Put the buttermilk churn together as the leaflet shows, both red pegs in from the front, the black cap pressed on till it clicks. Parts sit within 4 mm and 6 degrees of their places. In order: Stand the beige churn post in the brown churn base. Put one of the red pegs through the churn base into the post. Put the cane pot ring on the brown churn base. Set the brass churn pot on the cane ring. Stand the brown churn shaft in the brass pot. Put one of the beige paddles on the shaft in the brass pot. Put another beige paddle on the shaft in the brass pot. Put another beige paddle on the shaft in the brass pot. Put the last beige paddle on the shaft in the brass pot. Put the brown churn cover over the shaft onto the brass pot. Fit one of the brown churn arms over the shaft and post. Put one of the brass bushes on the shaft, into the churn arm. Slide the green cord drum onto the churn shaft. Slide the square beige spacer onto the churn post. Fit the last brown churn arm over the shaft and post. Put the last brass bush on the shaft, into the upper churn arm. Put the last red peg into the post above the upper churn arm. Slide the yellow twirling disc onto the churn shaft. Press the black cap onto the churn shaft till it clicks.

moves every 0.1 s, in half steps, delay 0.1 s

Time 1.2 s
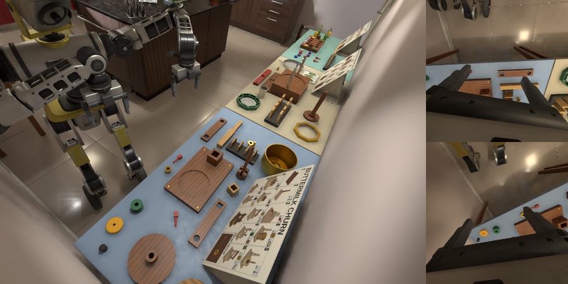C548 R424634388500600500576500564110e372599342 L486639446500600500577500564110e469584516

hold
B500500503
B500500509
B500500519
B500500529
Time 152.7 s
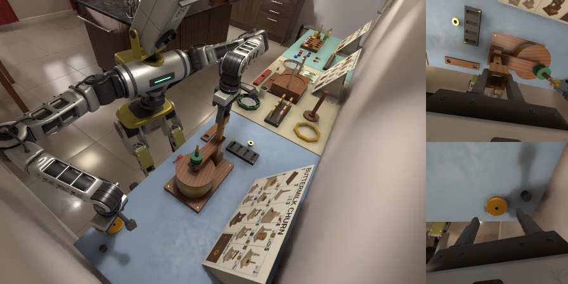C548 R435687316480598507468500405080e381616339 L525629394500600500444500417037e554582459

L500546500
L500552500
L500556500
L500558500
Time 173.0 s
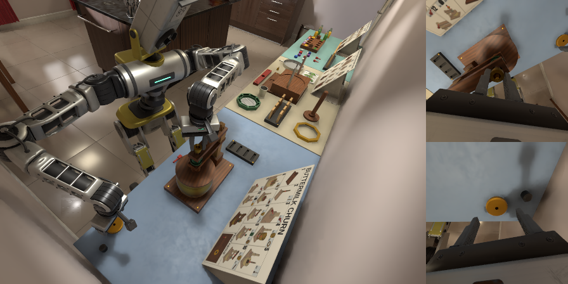C548 R435687316480598507468500405080e381616339 L503636362500600500402500481029e532586428

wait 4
L498502500
L498504500
hold
L500506500
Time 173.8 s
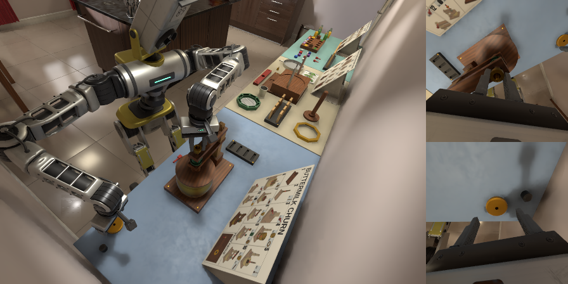C548 R435687316480598507468500405080e381616339 L503636362500600500402500481029e532586428

L500508500
L500510500
L500510500
L500510500
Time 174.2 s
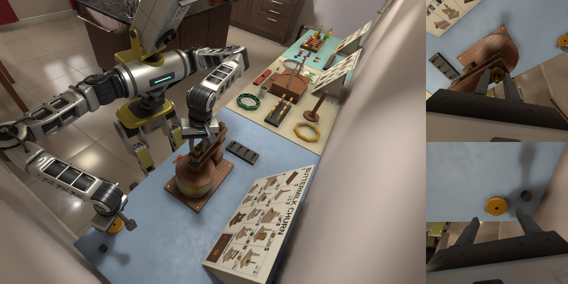C548 R435687316480598507468500405080e381616339 L503638361500600500402500481029e532587427

L500510500
L500510500
L500510500
L500508500
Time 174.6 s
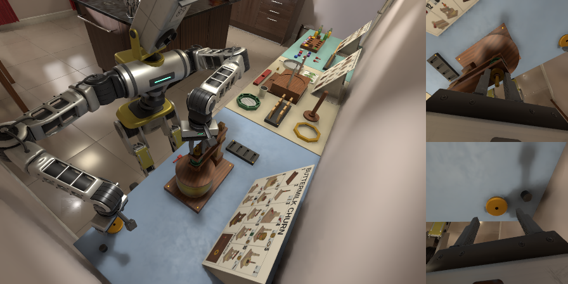C548 R435687316480598507468500405080e381616339 L503640362500600500402500481029e533588427

hold
hold
L500500500
L500500500500500500515
L500500500500500500514
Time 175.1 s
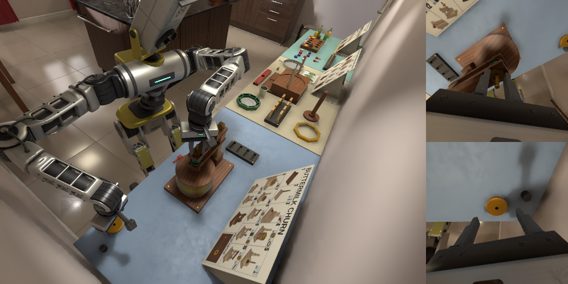C548 R435687316480598507468500405080e381616339 L503641362500600500402500481029e533588427

hold
hold
L500496500
L500478500
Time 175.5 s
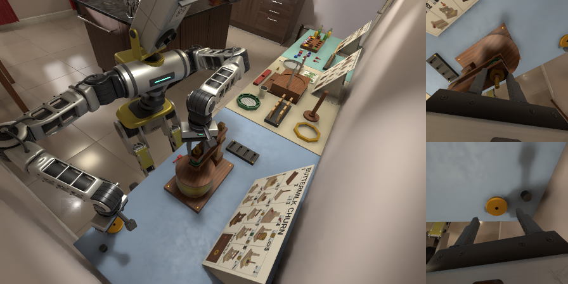C548 R435687316480598507468500405080e381616339 L503641362500600500402500481043e533588427

L498458502
L495452511500504500500
L490460521500508500500
L483484532500514500500
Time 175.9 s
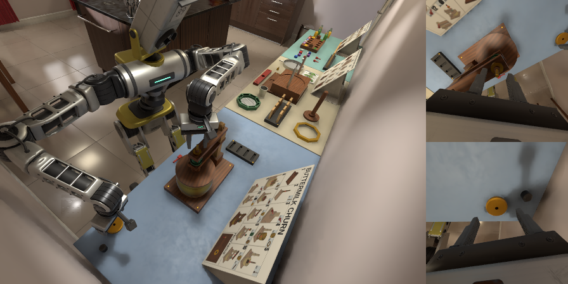C548 R435687316480598507468500405080e381616339 L502633363500600500402500482043e532585428

L476510547500520500500
L470534563500526500500
L463550574500532500500e533500529
L463568574500536500500
